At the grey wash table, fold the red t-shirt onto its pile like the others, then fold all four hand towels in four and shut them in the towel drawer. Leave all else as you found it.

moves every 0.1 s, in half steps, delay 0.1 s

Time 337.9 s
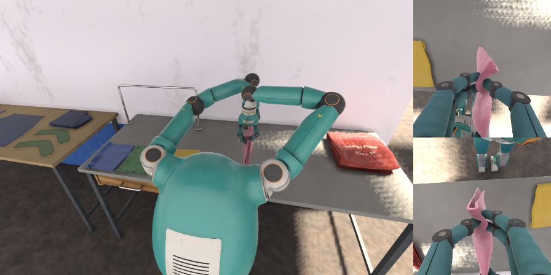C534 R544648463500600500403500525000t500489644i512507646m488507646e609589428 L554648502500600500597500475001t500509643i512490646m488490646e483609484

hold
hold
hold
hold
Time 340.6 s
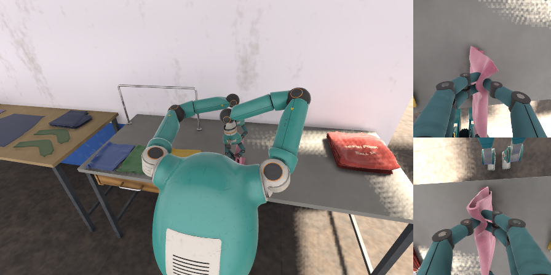C534 R528676465520598495405521524001t500489644i512506646m488506646e584592452 L539676507520598495595479476001t500509644i512491646m488491646e453628500

R453540510495500485500e414514541 L453540512495500485500
R453540512498500486500e415518535 L451540513495500485500
R453540512498498486500e418522531 L451540513495500485500
R453542512498500486500 L451542513496500487500
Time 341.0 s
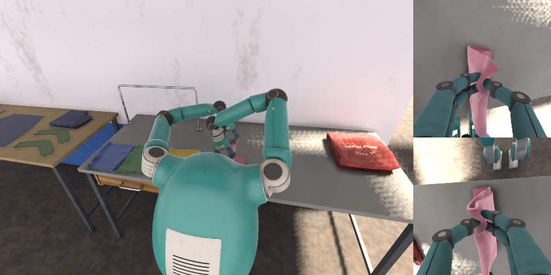C534 R518685467532594492408533523000t500489644i512506646m488506646e565597461 L528685509532594492592467477001t500509644i512491646m488491646e436636501

R453540512498500486500 L453542512498500486500
R453542510498500486500 L451542513498500486500
R451542511498500486500 L451542513496500487500
R451540513498500488500 L451542511496500487500
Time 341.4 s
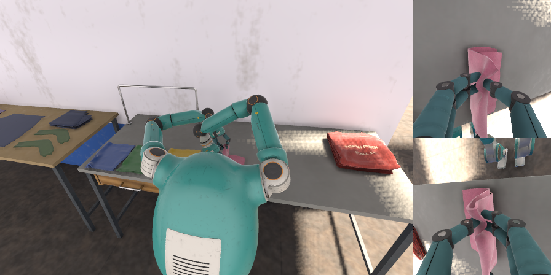C534 R506696470543589489413545522000t500488644i512506646m488506646e547606465 L517696512543590489587456479001t500509644i512491646m488491646e421644498

R451540513496500489500 L449540513498500486500
R451542513496500489500e421546500 L449540513498500488500
R451542513498500488500e422548493 L451542513496500489500e447520477
R451538513500498488500 L451540511496500489500
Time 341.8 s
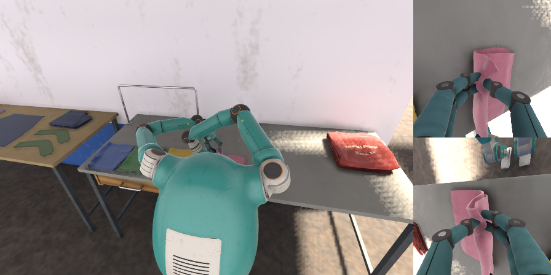C534 R496705473552585487418553521000t500488644i512506646m488506646e531617465 L506704515551585487582447480001t500510644i512491645m488491646e408650493

R455536510498498490500 L455534512498500488500
R463532507499500492500 L463532509498500490500
R471522507499500494500 L471524507499500494500
R481516505499500496500 L481516505
